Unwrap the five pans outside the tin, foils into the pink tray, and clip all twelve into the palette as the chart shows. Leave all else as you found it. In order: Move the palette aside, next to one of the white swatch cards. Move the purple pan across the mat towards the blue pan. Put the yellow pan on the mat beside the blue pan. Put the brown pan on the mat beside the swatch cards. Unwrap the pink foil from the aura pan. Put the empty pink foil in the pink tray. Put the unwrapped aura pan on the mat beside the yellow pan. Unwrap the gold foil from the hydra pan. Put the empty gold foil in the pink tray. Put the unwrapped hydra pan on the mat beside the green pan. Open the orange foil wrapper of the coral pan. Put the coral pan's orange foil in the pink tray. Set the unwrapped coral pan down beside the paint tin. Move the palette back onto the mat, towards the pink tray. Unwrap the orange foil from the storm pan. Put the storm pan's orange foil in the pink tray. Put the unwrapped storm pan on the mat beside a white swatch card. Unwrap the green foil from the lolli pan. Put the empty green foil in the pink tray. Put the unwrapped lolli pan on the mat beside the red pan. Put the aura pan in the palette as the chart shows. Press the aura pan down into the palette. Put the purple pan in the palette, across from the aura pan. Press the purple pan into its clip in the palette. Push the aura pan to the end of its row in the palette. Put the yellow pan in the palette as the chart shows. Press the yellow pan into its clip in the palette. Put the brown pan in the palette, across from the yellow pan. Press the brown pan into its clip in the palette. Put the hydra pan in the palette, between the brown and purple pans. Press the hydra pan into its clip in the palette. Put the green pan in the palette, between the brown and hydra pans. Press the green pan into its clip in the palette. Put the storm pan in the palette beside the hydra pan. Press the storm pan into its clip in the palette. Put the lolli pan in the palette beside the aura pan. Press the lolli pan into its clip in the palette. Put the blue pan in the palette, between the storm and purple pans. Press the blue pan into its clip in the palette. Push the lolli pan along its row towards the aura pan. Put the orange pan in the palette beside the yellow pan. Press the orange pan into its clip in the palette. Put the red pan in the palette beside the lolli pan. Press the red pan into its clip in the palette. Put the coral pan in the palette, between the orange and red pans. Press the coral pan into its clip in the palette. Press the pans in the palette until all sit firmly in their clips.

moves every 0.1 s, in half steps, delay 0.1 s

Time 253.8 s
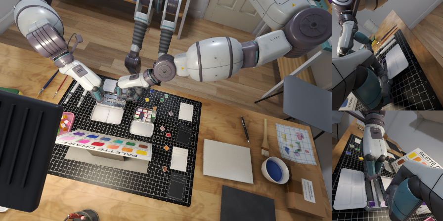C561 R455653342516598489578480441000t529555600i526560654m508554593e368627456 L481661347485595474599514496000t525452632i528434635m509444580e619565362

R494512501502496499500
R500510500i500499500
R500508500500500500500
R500508500
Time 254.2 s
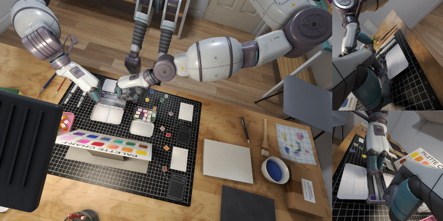C561 R454655342517598490580480444000t529555600i526560654m508554593e366625456 L481661347485595474599514496000t525452632i528435635m509444580e619565362

R500508500
R500508500i500499500
hold
hold
Li500503499
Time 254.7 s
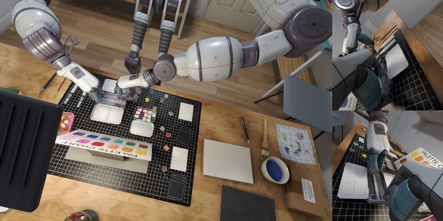C561 R454656342517598489580480444000t529555600i526560654m508554593e367626457 L481661347485595474599514496000t525452632i528435635m509444580e619565362

Lt500499500i500501500
Lt500501500i500499500
hold
Lt500501500
Lt500501500i500499500
Lt500503500i499497500
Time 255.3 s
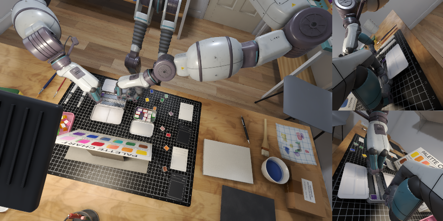C561 R454656342517598489580480444000t529555600i526560654m508554593e367626457 L481661347485595474599514496000t524453633i528433636m509444580e619565362

Lt500507500i499491499m500501503
Lt500509500i498487499m500501507
Li499491500m500501509
Lt500503501i500497501m500500508
